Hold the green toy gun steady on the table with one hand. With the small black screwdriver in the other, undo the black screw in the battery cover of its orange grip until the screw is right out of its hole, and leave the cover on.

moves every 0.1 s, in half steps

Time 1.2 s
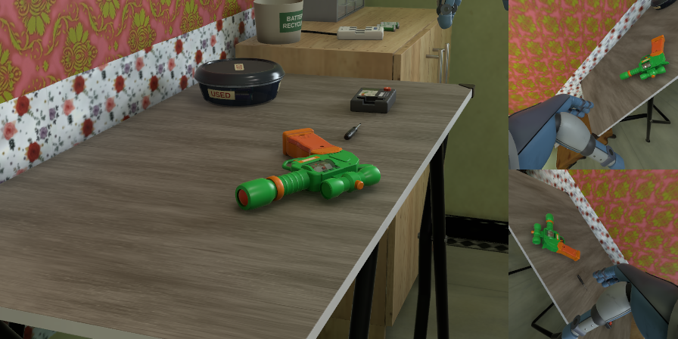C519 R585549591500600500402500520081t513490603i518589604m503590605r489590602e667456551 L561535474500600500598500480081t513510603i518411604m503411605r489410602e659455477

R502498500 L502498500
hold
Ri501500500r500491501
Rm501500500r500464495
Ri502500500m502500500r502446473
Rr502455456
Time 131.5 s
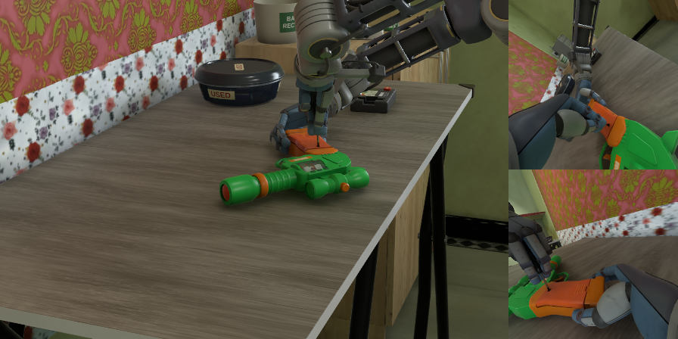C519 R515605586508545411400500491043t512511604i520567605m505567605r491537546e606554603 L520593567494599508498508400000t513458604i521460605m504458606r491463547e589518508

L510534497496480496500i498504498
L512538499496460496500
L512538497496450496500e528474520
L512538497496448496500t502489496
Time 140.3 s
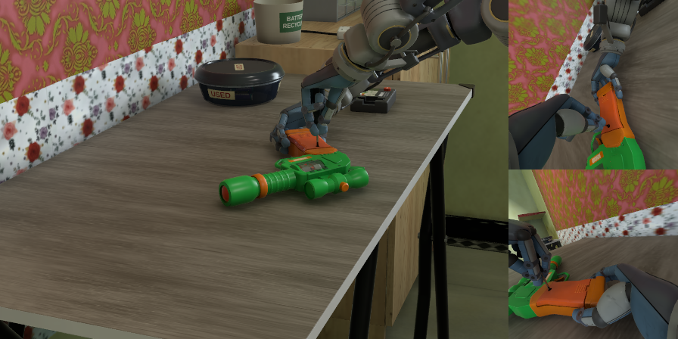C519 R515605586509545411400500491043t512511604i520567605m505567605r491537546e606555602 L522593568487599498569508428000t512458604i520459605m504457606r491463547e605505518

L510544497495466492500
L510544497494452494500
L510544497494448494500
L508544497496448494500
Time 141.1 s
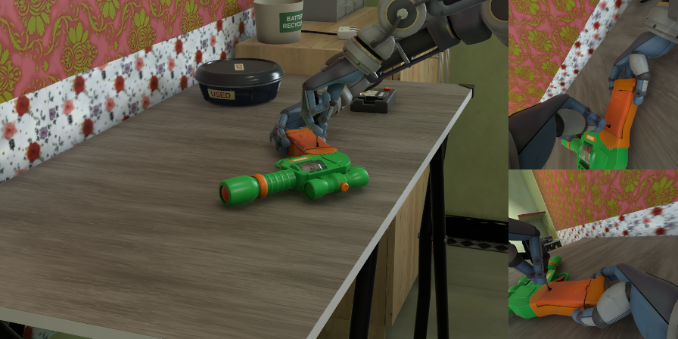C519 R515605586509545411400500491043t512511604i520567605m505567605r491537546e606555602 L522593569492599491599507489000t512459604i520460605m504458606r491463547e627525553

L508542499496446494500
L508542499496458494500
L508542497496478496500
hold
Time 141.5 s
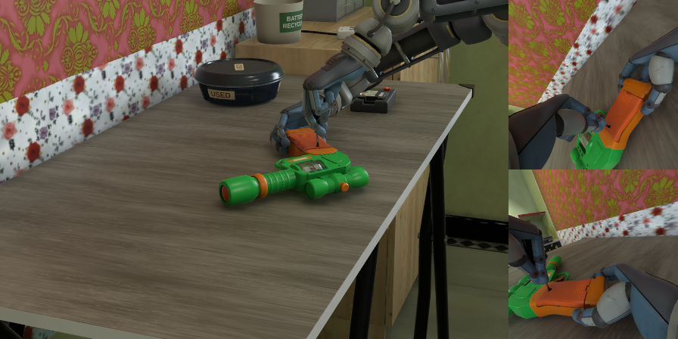C519 R515605586509545411400500491043t512511604i520567605m505567605r491537546e606555602 L522593570495599488598507517000t512459604i520460605m504458606r491463547e629537559

hold
hold
L506528494500498494500
Rt502516498 L504514494502498496500
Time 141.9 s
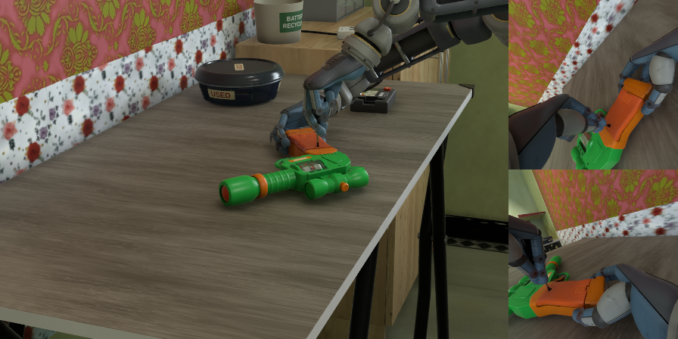C519 R515605586509545411400500491043t512511604i520567605m505567605r491537546e606555602 L522592570495599488598507518000t512459604i520460605m504458606r491463547e629537559

L502504496502498500500
L502496498
L502492500
L502490498500504500500t502490496i498504498m501506497
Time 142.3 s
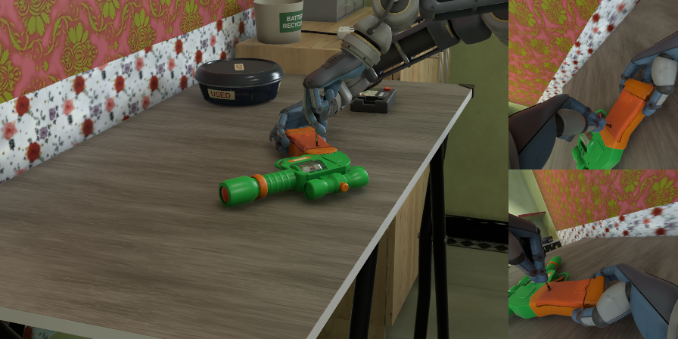C519 R515604586509545411400500490043t513511604i520567605m505567605r491537546e606554602 L522591570495599488598507518000t512458604i521459605m504458606r491463547e629537559

Rt501518497 L502492496500524500500t501492497m501505497
L502494496500546500500
L502496494500558500500
L501500492500564500500i498504499m499507497
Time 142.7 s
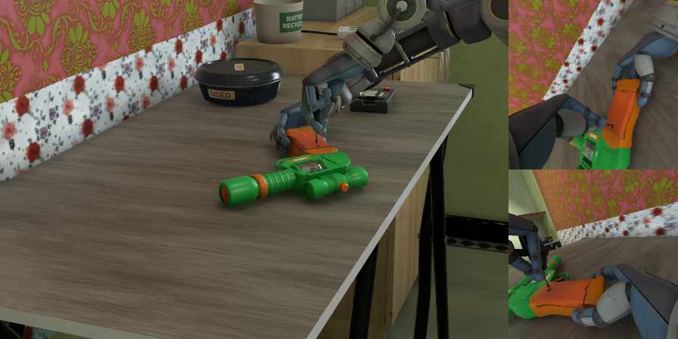C519 R515604586509545411400500490043t513511604i520567605m505567605r491537546e606554602 L522591569492599490598506483000t513458604i521459605m506456606r491463547e628524552

L502500494500566500500
L502498496500564500500t501491497
L502496496500564500500t501490496i498504498m500508496e424444385
L502496496502564500500t502489496i498505498m500509495
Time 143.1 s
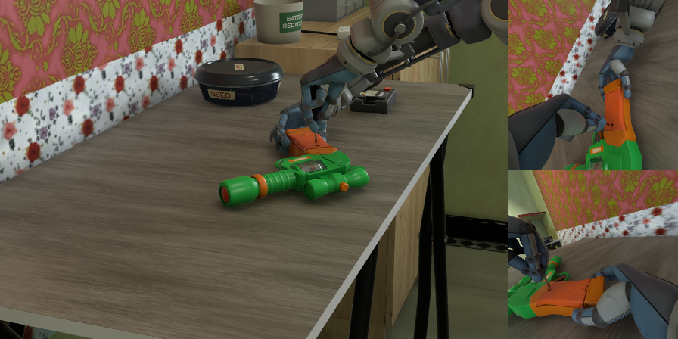C519 R515605586509545411400500491043t513511604i520567605m505567605r491537546e606554603 L522591568488599495579507439000t513457604i520459605m505456607r491463547e614506530

L500498498502570498500
L498498498500578500500
L498500496500582500500
L498500496502578498500
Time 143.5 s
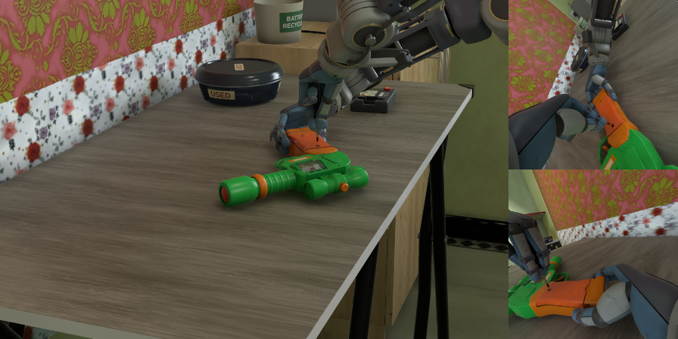C519 R515604586509545411400500491043t513511604i520567605m505567605r491537546e606554603 L521590568487599502533506406000t513457604i521459605m506456606r491463547e598507509

L500502498502566498500
L500502498500552500500t501491496i498504498
L500502498500534500500t500493497i498503499m499508496
L500500498500518498500
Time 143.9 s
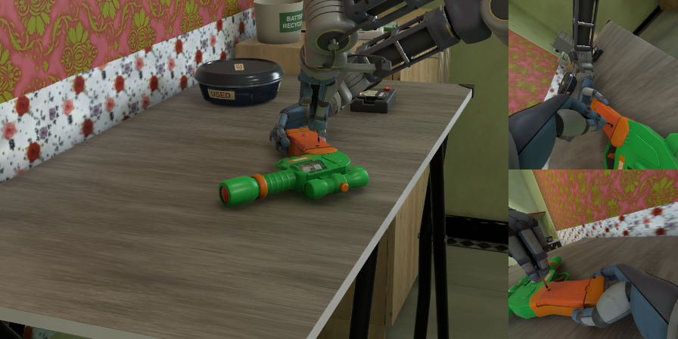C519 R515604586509545411400500490043t513511604i520567605m505567605r491537546e606554602 L520591567489599507500507400000t513458604i521459605m506456606r491463547e590515504

L502500500500508498500
hold
hold
L502504498500500504500
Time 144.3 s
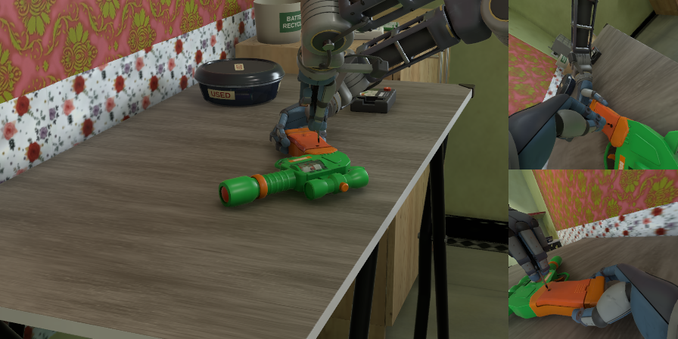C519 R515605586509545411400500490043t513511604i520567605m505567605r491537546e606554602 L520591567489599507497507400000t513458604i521459605m506456606r491463547e589516504

L502506498501500508500
L502504498
L502502500
L502504500
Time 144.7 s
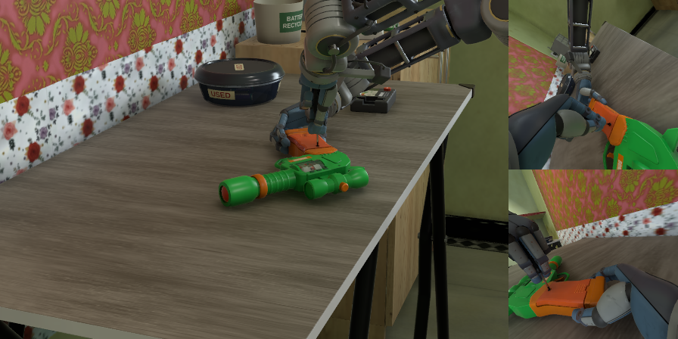C519 R515605586509545411400500491043t513511604i520567605m505567605r491537546e606554603 L520592567486599507497507400000t513458604i521459605m506456606r491463547e589516503

L502506498
hold
Lt501491497
Lt501490496m499509495
Lt501489496i498504498
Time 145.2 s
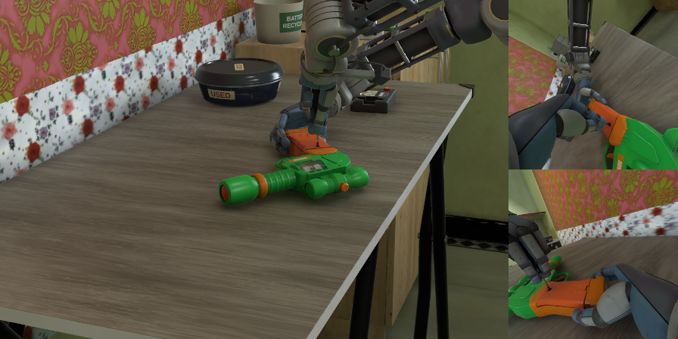C519 R515605586509545411400500491043t513511604i520567605m505567605r491537546e606554603 L520592567486599507497507400000t513458604i521459605m506456606r491463547e589516503

L502506498
L502510498
L504516498498500496500i499503499
L506524496m499509495
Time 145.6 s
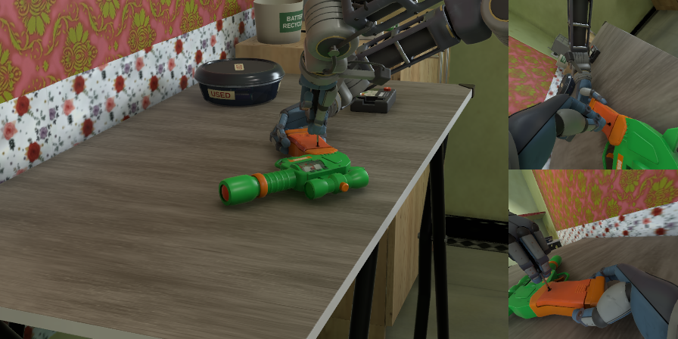C519 R515605586509545411400500491043t512511604i520567605m505567605r491537546e606554603 L520592567487599507497507400000t513457604i520459605m505457606r491463547e589516503

L506532496498496498500e497510510
L508536495496478498500i498506498m499508496
L512540497494460496500
L512540497496450496500
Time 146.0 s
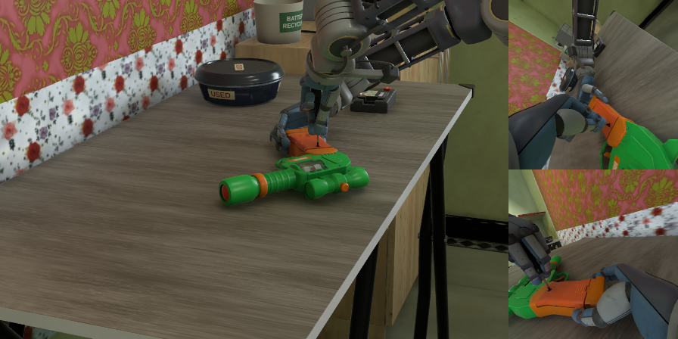C519 R515605586508545411400500491043t512511604i520567605m505567605r491537546e606555602 L521592568486599505513507401000t512458604i521459605m504457606r491463547e592512505

L510540495496448496500
L510540495496448496500
L510540497494448496500
L510540499494448496500
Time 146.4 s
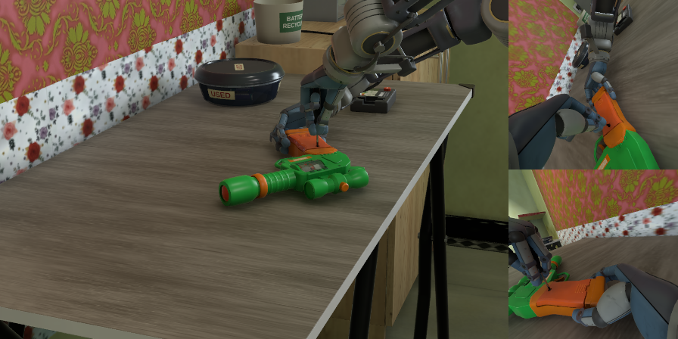C519 R515605586509545411400500491043t512511604i520567605m505567605r491537546e606555602 L521592568485599500550507414000t512458604i521460605m504457606r491463547e600506511

L510540497496450496500
L510540495496468496500
hold
hold
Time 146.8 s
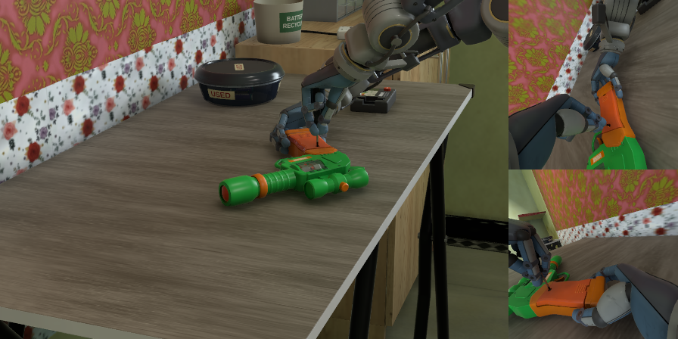C519 R515605586509545411400500490043t512511604i520567605m505567605r491537546e606555602 L522592568485599496568508427000t512458604i520460605m504457606r491463547e606505519

hold
hold
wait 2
L508542495496478494500e509520537
L508542497496456494500
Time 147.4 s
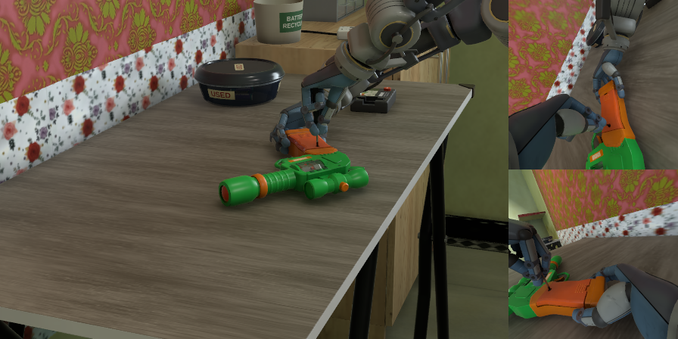C519 R515605586509545411400500491043t512511604i520567605m505567605r491537546e606555602 L522593568486599495576507436000t512458604i520460605m504458606r491463547e608505522

Rt502516498 L510542497496448494500
L510542497496446494500
L508542499496446494500
L508542499496446494500
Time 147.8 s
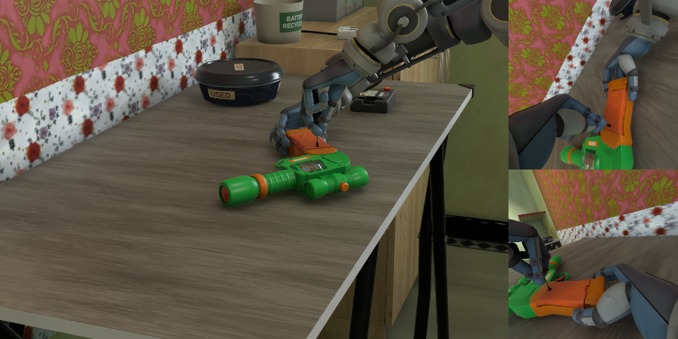C519 R515605586509545411400500490043t513511604i520567605m505567605r491537546e606555602 L522593569490599491595507470000t512458604i520460605m504458606r491463547e622514543

Rt502517497 L508540499494446496500
L508540499494446496500
L506540500496446496500
L506540498498448496500
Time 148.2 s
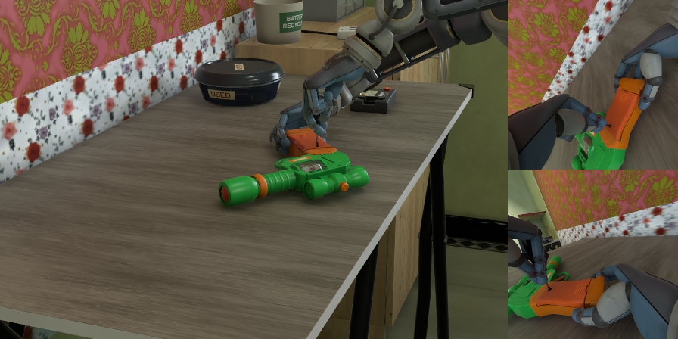C519 R515605586509545411400500490043t513511604i520567605m505567605r491537546e606555602 L522593570494599486599507508000t512459604i520460605m504458606r491463547e629533557

L508540495498466496500
hold
hold
L504526498
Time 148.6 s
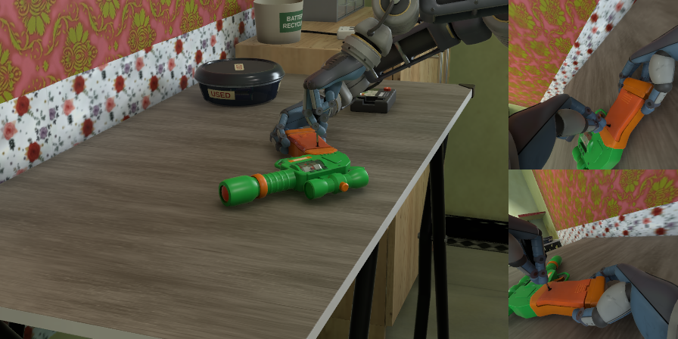C519 R515605586509545411400500490043t513511604i520567605m505567605r491537546e606555602 L522592570495599485598508517000t512458604i520460605m504458606r491463547e629538559

L502514500500498496500
L502506500
L502500498502500500500
L502494498
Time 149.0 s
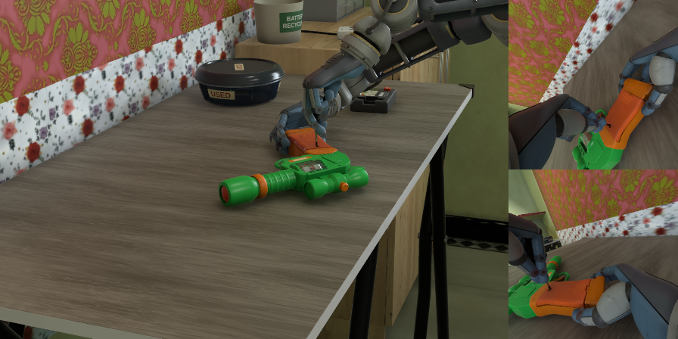C519 R515605586509545411400500490043t513511604i520567605m505567605r491537546e606555602 L522592570496599486598507518000t512458604i521460605m504458606r491463547e629538559

L502490498500504500500
L502488496500522500500t502491496i498504498m501506497
L503492492500544500500t501492497m501505497
L503496490500560500500
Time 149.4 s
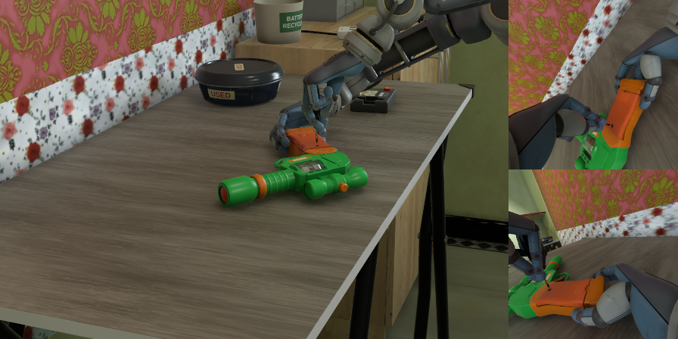C519 R515604586509545411400500490043t513511604i520567605m505567605r491537546e606554602 L522591569493599487600507495000t513458604i521459605m505457606r491463547e629530556

L501500490500568500500
L502500494502568500500t501491497m499507497
L502498496500564500500t501490496
L500496496500562500500t502489496i497505498m499508496e426444389
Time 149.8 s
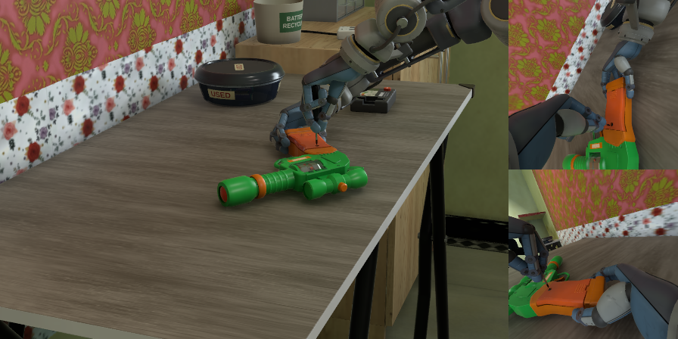C519 R515604586508545411400500491043t513511604i520567605m505567605r491537546e606554603 L522591568488599492585506448000t512458604i521459605m504457606r491463547e618508536

L500498498500564500500
L500498498500570500500
L500496498502574500500e427508401
L500498498502576500500
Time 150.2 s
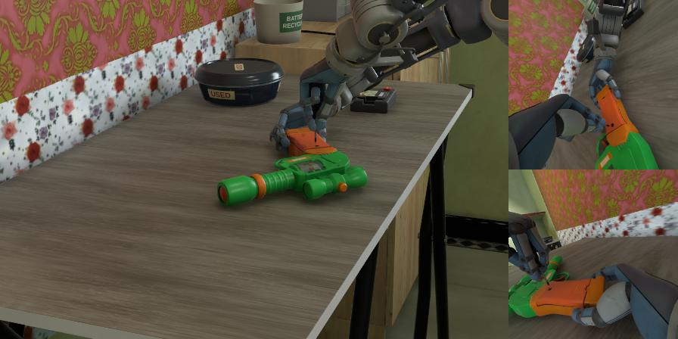C519 R515605586508545411400500491043t513511604i520567605m505567605r491537546e606554603 L521590568485599500548507412000t511458604i520459605m504458606r491463547e602504513

L500500498502576498500
L498500496500568498500
L498502498500554500500
Rt500517497 L500502498502536500500t502492497i499504498m501505497
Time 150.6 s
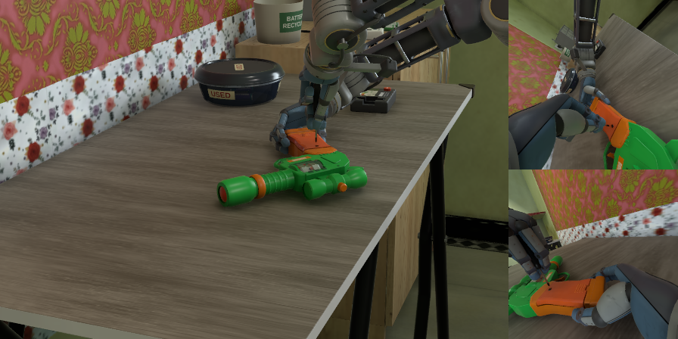C519 R515605586508545411400500491043t513511604i520567605m505567605r491537546e606554603 L520590568486599506503507400000t511458604i520459605m504458606r491463547e592513505

L500500498500520500500
L502498500500508500500
hold
hold
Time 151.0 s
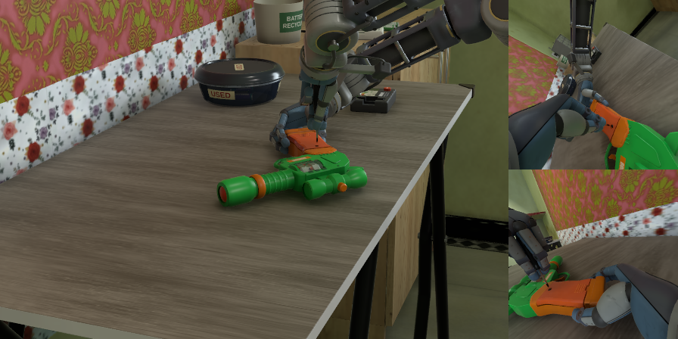C519 R515605586509545411400500491043t513511604i520567605m505567605r491537546e606554603 L520590567487599508497507400000t512458604i520459605m504457606r491463547e590515504

L502500498500500498500
L500504498502500494500
L500508498501500490500
L500506498501500492500i499503499
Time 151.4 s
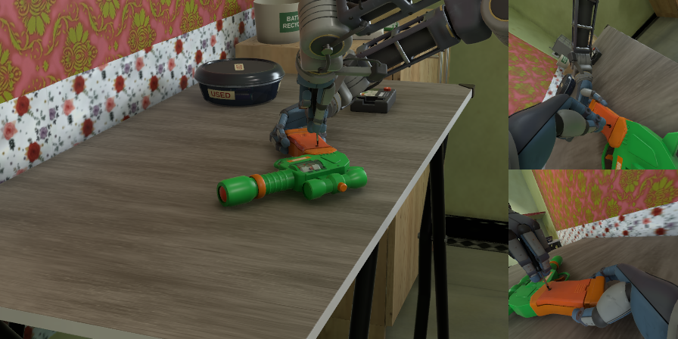C519 R515605586508545411400500491043t513511604i520567605m505567605r491537546e606554603 L520591567491599508498508400000t512458604i520459605m504457606r491463547e588517504

hold
L502502500
L502506500
hold
Lt501491497i498504499m500507497
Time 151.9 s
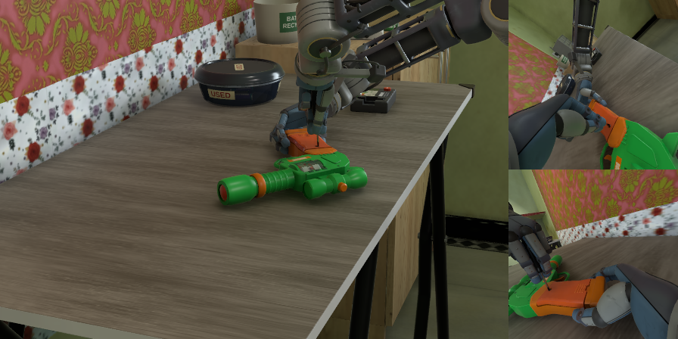C519 R515605586508545411400500491043t512511604i520567605m505567605r491537546e606554603 L520592567493599509498509400000t512458604i520459605m504457606r491463547e588518504

Lt502490496
Lt502489496i498505498m500508496
hold
L502500498
L500496498
hold
